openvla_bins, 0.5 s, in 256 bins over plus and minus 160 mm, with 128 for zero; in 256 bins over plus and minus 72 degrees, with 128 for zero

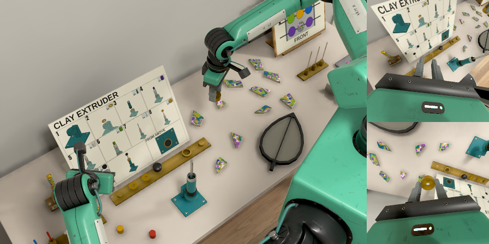R 102 -93 1396, -1 63 78, -43 70 -57, 36. L -219 137 1161, 9 -9 99, 99 8 -8, 20. Base. Camera 2044, 0 -63 -78

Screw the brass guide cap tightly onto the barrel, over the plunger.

94 178 51 128 106 100 66 128 128 128 128 128 128 46 128 128 128
